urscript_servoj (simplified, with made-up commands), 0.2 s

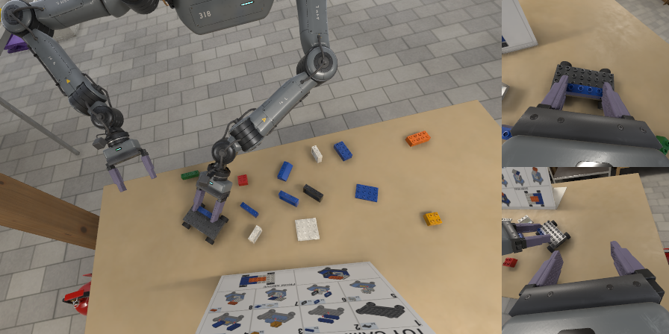R joints 46 93 -77 124 -4 -22 -94, 495 -391 139, 80 17 -57, 20 -98 0, 90. L joints 55 0 -78 65 -19 -34 -112, 610 -209 55, 59 -53 -61, -67 -74 0, 63. Torso joints 335. Camera 899 2 785, -49 -5 -87, 17 97 -15
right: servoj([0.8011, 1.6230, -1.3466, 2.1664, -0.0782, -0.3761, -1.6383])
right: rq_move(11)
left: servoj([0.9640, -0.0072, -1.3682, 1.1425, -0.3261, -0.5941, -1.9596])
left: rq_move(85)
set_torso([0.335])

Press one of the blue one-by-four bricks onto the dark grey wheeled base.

right: servoj([0.8021, 1.6237, -1.3458, 2.1674, -0.0795, -0.3763, -1.6374])
left: servoj([0.9666, -0.0103, -1.3644, 1.1378, -0.3367, -0.5950, -1.9567])
left: rq_move(50)
